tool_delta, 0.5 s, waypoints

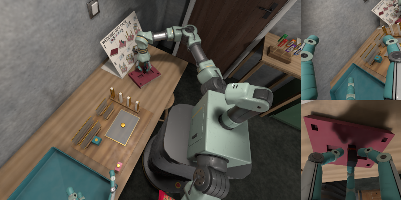R 67 856 753, 15 98 -11, 93 -11 36, 36, tips 0 -26 147, 22 13 146, -22 13 147. L -131 606 -3, -49 7 87, 87 10 48, 142, tips 0 82 147, 71 -41 147, -71 -41 147. Camera 928, 11 86 49, 99 -13 0

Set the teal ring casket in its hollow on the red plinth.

R474488445501502499499t500500500i501500500m500500500 L500500500
